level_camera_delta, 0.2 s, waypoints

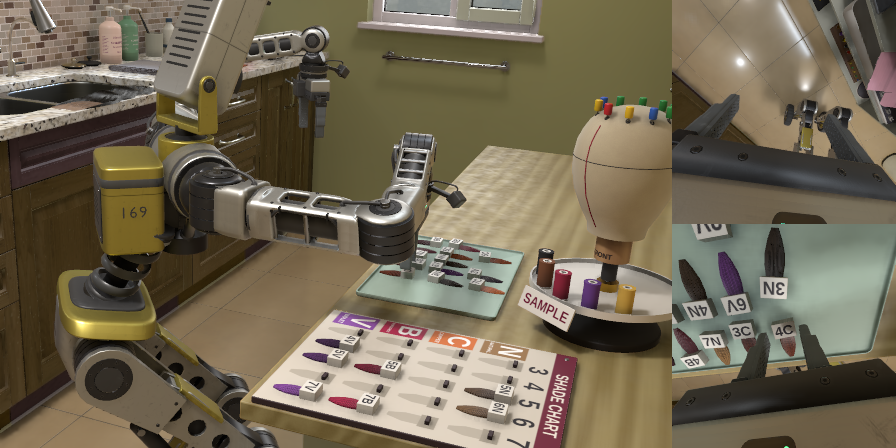R 164 529 1452, 0 100 0, -26 0 -97, 39. L -40 388 1954, 0 100 0, 35 0 -94, 110. Base. Camera 568, 2 31 95, 100 -5 0

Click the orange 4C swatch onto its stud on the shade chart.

R502509498500499500500 B500500500
